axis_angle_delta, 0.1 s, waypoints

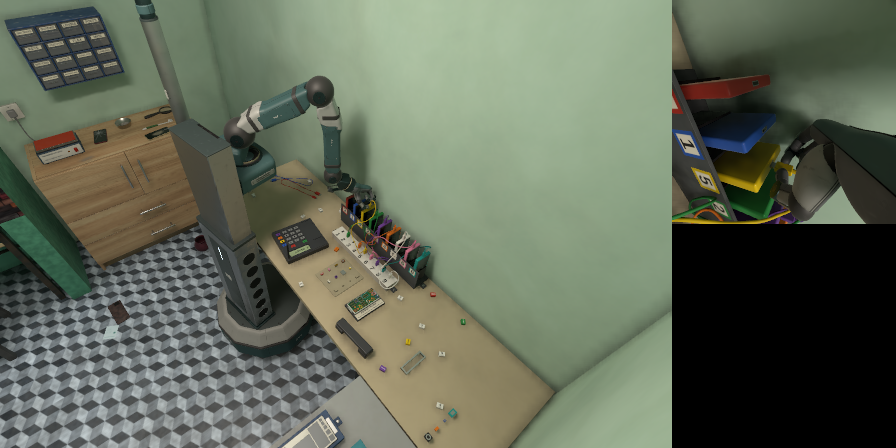R 391 -392 174, -8 -65 -75, 99 -11 -1, 0, tips 17 37 106, 19 59 108, 7 45 63. Base. Camera -541 -1028 1249, 51 46 -73, 68 -73 1

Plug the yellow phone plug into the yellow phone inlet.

position: 0.0 0.2 -0.1; rotation: -0.15 0.38 0.91 0.4; gripper: 0.0; thumb: 0.0 1.3 -0.9; index: 0.2 -1.4 -0.9; middle: 0.0 -0.1 0.0
base: 0.0 0.0 0.0
